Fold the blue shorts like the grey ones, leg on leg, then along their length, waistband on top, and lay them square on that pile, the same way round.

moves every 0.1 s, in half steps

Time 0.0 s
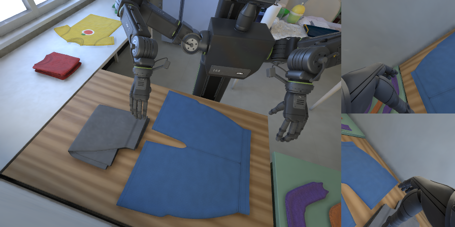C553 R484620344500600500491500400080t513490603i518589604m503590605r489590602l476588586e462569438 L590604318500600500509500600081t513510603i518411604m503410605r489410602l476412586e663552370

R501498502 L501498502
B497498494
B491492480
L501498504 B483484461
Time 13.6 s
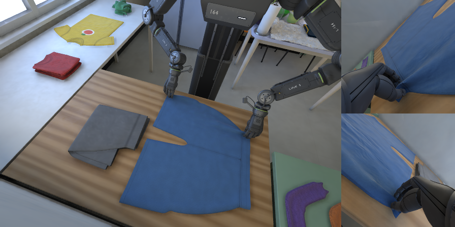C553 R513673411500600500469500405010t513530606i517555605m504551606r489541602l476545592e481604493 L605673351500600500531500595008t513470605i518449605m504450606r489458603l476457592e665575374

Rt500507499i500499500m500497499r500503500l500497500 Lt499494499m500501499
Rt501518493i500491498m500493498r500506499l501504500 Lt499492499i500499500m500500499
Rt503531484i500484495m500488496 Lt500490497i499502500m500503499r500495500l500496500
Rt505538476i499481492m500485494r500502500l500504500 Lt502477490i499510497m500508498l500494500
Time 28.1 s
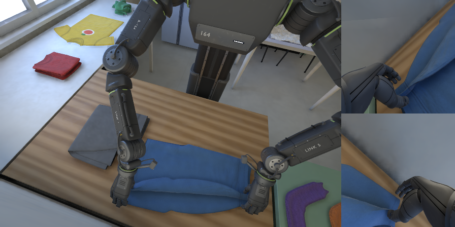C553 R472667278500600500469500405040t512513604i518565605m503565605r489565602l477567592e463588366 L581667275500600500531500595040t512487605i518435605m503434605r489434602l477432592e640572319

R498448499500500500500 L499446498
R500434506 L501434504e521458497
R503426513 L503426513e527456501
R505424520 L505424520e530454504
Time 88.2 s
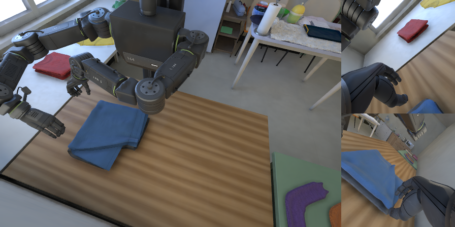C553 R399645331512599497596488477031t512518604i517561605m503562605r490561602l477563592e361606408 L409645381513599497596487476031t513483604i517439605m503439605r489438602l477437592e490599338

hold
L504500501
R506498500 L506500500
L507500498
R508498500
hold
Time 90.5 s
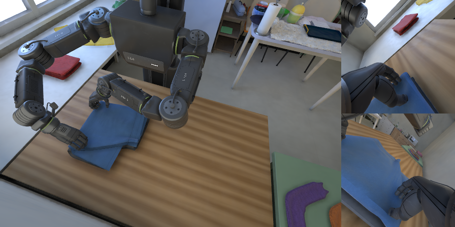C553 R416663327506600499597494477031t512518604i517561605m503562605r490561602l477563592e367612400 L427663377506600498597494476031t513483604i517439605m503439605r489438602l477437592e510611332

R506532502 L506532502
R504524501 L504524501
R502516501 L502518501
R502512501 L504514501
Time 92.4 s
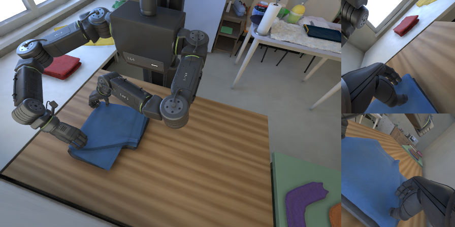C553 R416658327505600498597494476030t512518604i517561605m503561605r490561602l477563592e366610400 L428659376506600499597494476030t512482604i518440605m503439605r489439602l477437592e511609331

hold
Rt500499500 Li500499500
hold
hold
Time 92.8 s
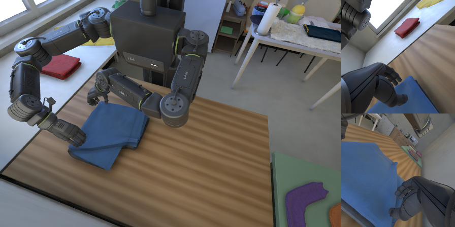C553 R416655327505600499597494476031t512518604i517561605m503561605r490561602l477563592e366609400 L427655377506600499597494476031t512482604i518439605m503439605r489439602l477437592e510607331

R502492501500502500500t501497500i500503500m500503500r500503500l500503500 L503492495499498502500t500503500i500497500m500497500r500497500l500497500
R501488502500504500500t501492500i500509500m500509500r500509500l500508500 L505486489499496502500t500509500i500492500m500491500r500491500l500492500
R501482502500506500500t500487500i500514500m500514500r500513500l501510500 L507480481499494502500t500514500i500487500m500486500r500487500l501490500
R501480502500508500500t500483500i500516500m500517500r500515500l501512498 L510476478500494500500t500517500i500484500m500484500r500485500l500485497
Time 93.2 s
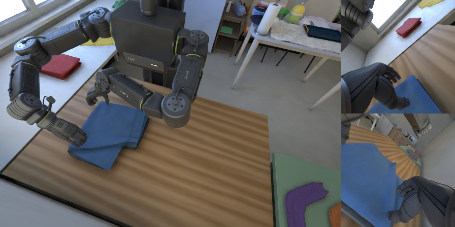C553 R416653327506600498597494474052t513508605i517572605m503572605r490572602l477573592e365608400 L428653375505600499597495478052t512493605i518428605m503428605r489428602l477427592e511606330

R501476502499508502500t500482499i500514500m500517500r500516500l500512496 L511474474500494500500t500518500i499486501m500483500r500483500l500485495
R499474504499508502500t500485498i500512499m500515500r500513500l500511496 L513474472500492500500t500515499i499488500m500485500r500485500l499488495
R499474504501508502500 L516472471499492502500i500492499
R497474505502510501500t500495499i500506499r500506499l500504498 L519472468499492502500i500495499
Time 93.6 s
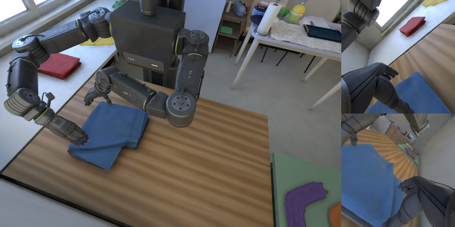C553 R415650327505600498595495470080t512491603i518587605m503589605r490587603l477585587e364607401 L430649370505600499598495482081t512509604i518413605m503411606r489411602l476413586e515603329

R496472507502510501500l499503498 L523470467499492502500l500499499
R496472509500512500500r500502500 L528470464500490500500
R494470509500512500500 L530468462500490500500
R491470510499512502500l500501500 L535468462500488500500
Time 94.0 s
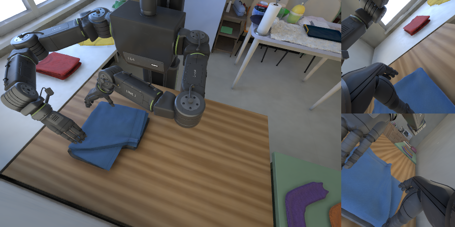C553 R414645328505600498593495464080t512489603i518590604m503590605r490590602l476588585e363605403 L433644364505600499599495487081t512510603i517413605m503410605r489411602l477415587e521601328

R489470512501512502500 L540470459499488502500
R488470513501512502500 L545470456499488502500
R487472517502512501500 L551470455499490502500
R485472519500512500500 L555470454500490500500
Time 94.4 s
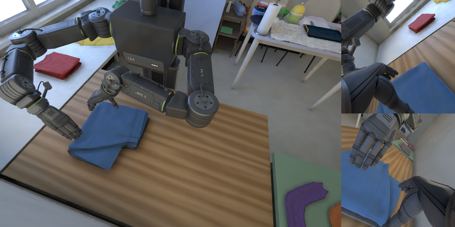C553 R412641330504600499591496458080t512489603i518590604m503590605r490590602l476588586e361603406 L440640358504600499600496493081t512510603i517413605m503410605r489411602l477415587e529598327

R482472520500514500500 L560470454500488500500e574478501
R480472522500514500500 L564470453500488500500e580478504
R477474523501514502500 L571472450500488500500e587478508
R475474525501514502500e488486530 L577474450500488500500
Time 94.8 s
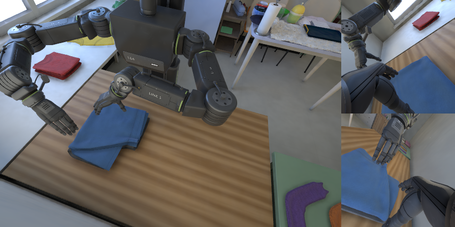C553 R408637333503600499587497451080t512489603i518590604m503590605r490590602l476588586e359600411 L450636350503600500600497500081t512510603i517413605m503410605r489411602l477414587e542595327

R473476526501514502500e487482534 L581476449499488502500
R473476526502514501500 L586476448499488502500
R472478530500514500500 L590478449500488500500
R469478531500514500500 L594478448500488500500
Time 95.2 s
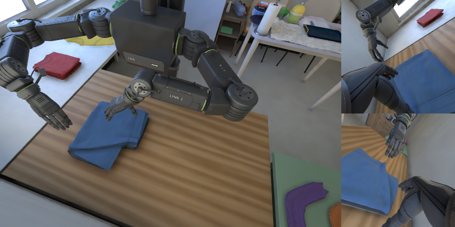C553 R404634337503600499583497445080t512489603i518590604m503590605r490590602l476588586e357598417 L463632342502600500600498506081t512510603i517412605m503410605r489411602l477414587e557593331

R467478533499512502500 L598480447500488500500
R465480532501512502500 L600482448500488500500
R464482534502512501500 L604484449500488500500
R464484534502514501500 L606486449500488500500
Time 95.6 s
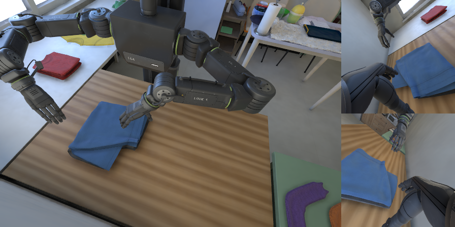C553 R398631342502600499579498439080t512489603i518590604m503590605r490590602l476588586e355596424 L479629334502600500599498513081t512510603i517412605m503410605r489411602l477414587e573592339

R462484536502514501500 L608486450500488500500
R462486536501512502500 L608488450500488500500
R461488537501512502500 L610488452500490500500
R461490537499512502500 L610490452500490500500
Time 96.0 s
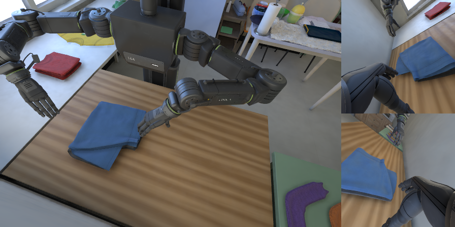C553 R392629347501600499575499434080t512489603i518590604m503590605r490590602l476588586e354594431 L496627326501600500598499519081t512510603i517412605m503410605r489411602l476413586e587592350

R461490537500510500500 L609490454498490499500
R462490536500510500500 L607492455498490499500
R462490534502510501500 L604494459500490500500
R464492534502510501500 L599494460500492500500
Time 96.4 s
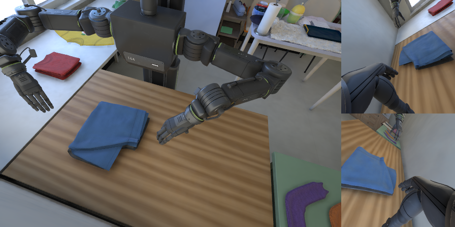C553 R386627353501600499571499430080t512489603i518590604m503590605r490590602l476588586e354593439 L512626319501600500597499524081t512510603i517412605m503410605r489411602l476413586e596591361

R465494532502510501500 L596496463500492500500
R467496531499508502500 L592496466500492500500
R470496529499508502500 L585496468
R473496526 L575496472500494500500
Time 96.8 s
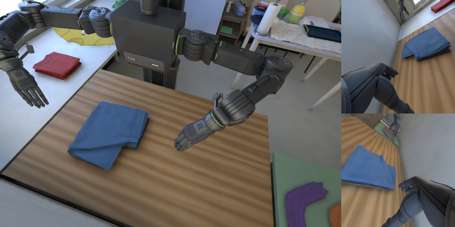C553 R381627357500600499568499426080t512489603i518590604m503590605r490590602l476588586e355592445 L526626313500600500596500527081t512510603i517412605m503410605r489411602l476413586e600591369

R480496520500504500500 L555498481
hold
hold
hold
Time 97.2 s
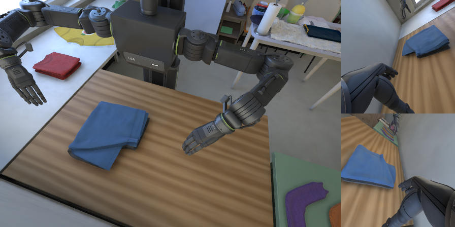C553 R379626359500600500567499426080t512489603i518590604m503590605r490590602l476588586e355591448 L531626311500600500596500529081t512510603i517412605m503410605r489411602l476413586e601590372

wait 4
R499500502 L498498501
hold
hold
R499500502
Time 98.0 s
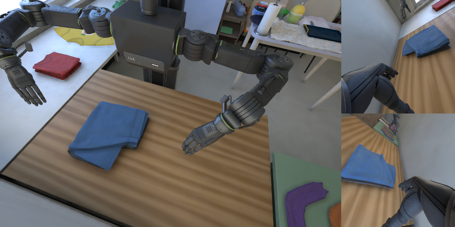C553 R378626359500600500567499426080t512489603i518590604m503590605r490590602l476588586e355591448 L531626311500600500596500529081t512510603i517412605m503410605r489411602l476413586e601590372

hold
hold
hold
hold
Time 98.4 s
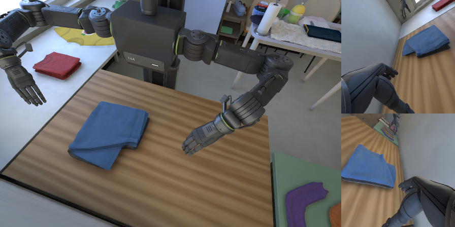C553 R378627359500600500567499426080t512489603i518590604m503590605r490590602l476588586e355591448 L531626311500600500596500529081t512510603i517412605m503410605r489411602l476413586e601590372

hold
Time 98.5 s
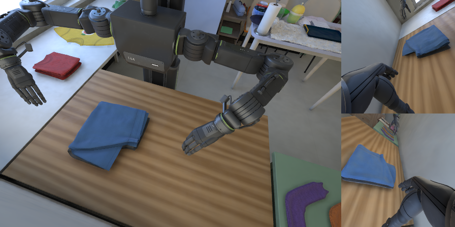C553 R378627359500600500567499426080t512489603i518590604m503590605r490590602l476588586e355591448 L531626311500600500596500529081t512510603i517412605m503410605r489411602l476413586e601590372

hold
hold
hold
hold
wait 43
done
